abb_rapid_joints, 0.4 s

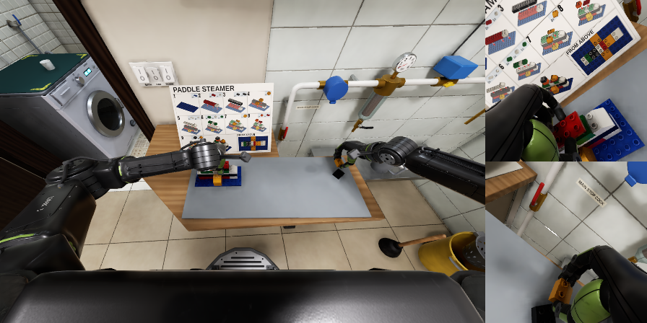R joints 64 77 -86 100 60 -35 32, 486 -405 68, 1 1 -100, 100 9 1, 26, tips 15 27 124, 23 68 125, 7 68 124, -10 43 56, -22 42 51. L joints 60 34 -81 118 27 -89 80, 452 79 92, 1 1 -100, -100 -1 -1, 16, tips 18 -25 107, 17 -66 108, 6 -45 63, -10 -43 56, -22 -42 51. Torso joints 429. Base. Head 0 54. Camera 96 -1 609, 59 0 -81, 0 -100 0
T_ROB_R: MoveAbsJ [63.8,76.8,-86.2,99.6,59.8,-35.2,32.5], vmax, fine, tool0;
T_ROB_R: g_MoveTo 25.6;
T_ROB_R: Set_thumb [15.1,27.2,123.7];
T_ROB_R: Set_index [23.1,67.9,125.0];
T_ROB_R: Set_middle [7.2,67.8,124.3];
T_ROB_R: Set_ring [-9.9,42.8,56.1];
T_ROB_R: Set_little [-22.0,41.6,50.8];
T_ROB_L: MoveAbsJ [60.0,33.7,-80.7,117.7,27.1,-88.7,80.3], vmax, fine, tool0;
T_ROB_L: g_MoveTo 15.8;
T_ROB_L: Set_thumb [18.2,-24.8,107.4];
T_ROB_L: Set_index [17.1,-66.4,108.4];
T_ROB_L: Set_middle [6.1,-44.8,62.9];
T_ROB_L: Set_ring [-10.1,-43.1,55.8];
T_ROB_L: Set_little [-22.1,-41.7,50.8];
Set_torso [429.2];
Set_base [0.0,0.0,0.0];
Set_head [0.0,53.9];

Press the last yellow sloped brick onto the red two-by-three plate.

T_ROB_R: MoveAbsJ [63.8,76.8,-86.2,99.7,59.7,-35.3,32.6], vmax, fine, tool0;
T_ROB_R: g_MoveTo 10.9;
T_ROB_R: Set_thumb [18.2,56.8,112.3];
T_ROB_R: Set_index [21.3,52.4,120.5];
T_ROB_R: Set_middle [6.1,52.6,118.4];
T_ROB_R: Set_ring [-10.0,42.2,56.3];
T_ROB_R: Set_little [-21.7,41.6,50.7];
T_ROB_L: MoveAbsJ [59.9,34.0,-81.0,117.3,27.0,-87.4,79.4], vmax, fine, tool0;
T_ROB_L: g_MoveTo 0.8;
T_ROB_L: Set_thumb [19.2,-43.7,98.3];
T_ROB_L: Set_index [20.9,-48.0,99.0];
T_ROB_L: Set_middle [6.1,-44.9,62.9];
T_ROB_L: Set_ring [-10.2,-43.4,55.7];
T_ROB_L: Set_little [-21.7,-41.8,50.7];
